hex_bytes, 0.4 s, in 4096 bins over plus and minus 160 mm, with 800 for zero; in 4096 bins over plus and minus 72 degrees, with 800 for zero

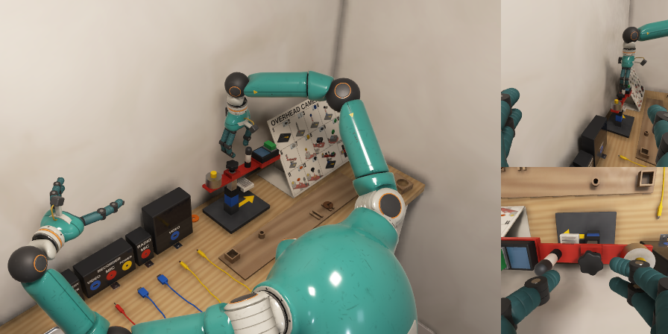R -19 996 1353, 1 100 9, -69 7 -72, 51, tips 0 -34 145, 12 34 147, -12 33 147. L -359 828 927, 27 7 96, 96 11 -27, 126, tips 0 75 145, 12 -74 147, -12 -74 147. Base. Camera 1297, 1 62 78, 100 -2 0

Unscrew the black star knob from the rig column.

72382D9527A486C9B491C800800800800800800800800800800800800800800800000800800800800800800800800800800800800
